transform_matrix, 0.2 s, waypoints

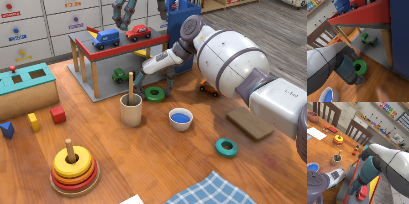R 573 -472 265, 0 0 -100, 100 0 0, 119, tips 21 -14 152, 30 130 154, 6 130 155. L 552 -425 21, 0 0 -100, -91 42 0, 67, tips 21 -15 153, 30 -102 154, 6 -102 154. Camera 986 195 593, -44 -64 -63, -84 54 4
right matrix: 0.000 1.000 0.000 0.573 1.000 0.000 -0.001 -0.472 -0.001 0.000 -1.000 0.265; gripper: 0.119; thumb: 0.021 -0.014 0.152; index: 0.030 0.130 0.154; middle: 0.006 0.130 0.155
left matrix: -0.418 -0.908 -0.002 0.552 -0.908 0.418 0.001 -0.425 0.000 0.002 -1.000 0.021; gripper: 0.067; thumb: 0.021 -0.015 0.153; index: 0.030 -0.102 0.154; middle: 0.006 -0.102 0.154

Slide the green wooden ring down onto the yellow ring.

left matrix: -0.418 -0.908 -0.001 0.553 -0.908 0.418 0.001 -0.425 -0.001 0.002 -1.000 0.021; gripper: 0.051; thumb: 0.022 -0.033 0.151; index: 0.030 -0.088 0.154; middle: 0.006 -0.095 0.153
